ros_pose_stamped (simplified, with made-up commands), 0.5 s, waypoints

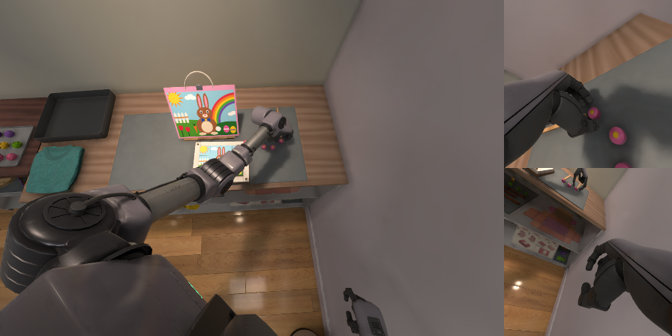R 259 -330 95, 0 0 -100, 85 52 1, 13, tips 16 27 109, 23 66 109, 5 44 74, -11 40 66, -27 38 59. L 646 233 32, 0 0 -100, -84 54 0, 33, tips 15 -23 124, 23 -71 125, 5 -71 125, -11 -40 66, -27 -37 59. Base. Head 41 69. Camera 202 37 828, 27 24 -93, 66 -75 0
right_pose: {position: {x: 0.2590, y: -0.3303, z: 0.0946}, orientation: {x: 0.488, y: 0.873, z: 0.003, w: 0.001}}
right_gripper: {position: 0.0128}
right_thumb: {thumb_x: 0.0157, thumb_y: 0.0270, thumb_z: 0.1088}
right_index: {index_x: 0.0226, index_y: 0.0658, index_z: 0.1094}
right_middle: {middle_x: 0.0050, middle_y: 0.0438, middle_z: 0.0738}
right_ring: {ring_x: -0.0113, ring_y: 0.0401, ring_z: 0.0656}
right_little: {little_x: -0.0271, little_y: 0.0379, little_z: 0.0590}
left_pose: {position: {x: 0.6464, y: 0.2327, z: 0.0324}, orientation: {x: -0.481, y: 0.877, z: 0.002, w: 0.001}}
left_gripper: {position: 0.0332}
left_thumb: {thumb_x: 0.0150, thumb_y: -0.0229, thumb_z: 0.1243}
left_index: {index_x: 0.0226, index_y: -0.0711, index_z: 0.1255}
left_middle: {middle_x: 0.0050, middle_y: -0.0711, middle_z: 0.1254}
left_ring: {ring_x: -0.0113, ring_y: -0.0402, ring_z: 0.0655}
left_little: {little_x: -0.0270, little_y: -0.0372, little_z: 0.0593}
base: {forward: 0.0000, left: 0.0000, turn_left: 0.000}
head: {pan: 0.720, tilt: 1.199}

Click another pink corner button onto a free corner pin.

right_pose: {position: {x: 0.2592, y: -0.3301, z: 0.0948}, orientation: {x: 0.488, y: 0.873, z: 0.003, w: 0.001}}
right_gripper: {position: 0.0134}
right_thumb: {thumb_x: 0.0158, thumb_y: 0.0270, thumb_z: 0.1088}
right_index: {index_x: 0.0226, index_y: 0.0657, index_z: 0.1093}
right_middle: {middle_x: 0.0050, middle_y: 0.0439, middle_z: 0.0735}
right_ring: {ring_x: -0.0114, ring_y: 0.0404, ring_z: 0.0657}
right_little: {little_x: -0.0275, little_y: 0.0382, little_z: 0.0590}
left_pose: {position: {x: 0.6461, y: 0.2324, z: 0.0212}, orientation: {x: -0.481, y: 0.877, z: 0.001, w: 0.002}}
left_gripper: {position: 0.0285}
left_thumb: {thumb_x: 0.0150, thumb_y: -0.0259, thumb_z: 0.1243}
left_index: {index_x: 0.0226, index_y: -0.0671, index_z: 0.1255}
left_middle: {middle_x: 0.0050, middle_y: -0.0671, middle_z: 0.1254}
left_ring: {ring_x: -0.0116, ring_y: -0.0406, ring_z: 0.0651}
left_little: {little_x: -0.0273, little_y: -0.0376, little_z: 0.0588}
head: {pan: 0.718, tilt: 1.199}
